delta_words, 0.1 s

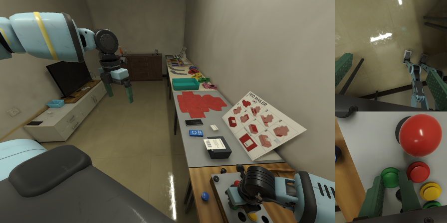R 278 580 146, 0 100 0, 100 0 7, 22. L -209 239 438, 0 100 1, 89 0 -45, 110. Base. Camera 652, 0 59 81, 100 0 0

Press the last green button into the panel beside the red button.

R down 16 tipaway 0 close 10 L right 1 down 1 away 2 tipaway 0 B500500500
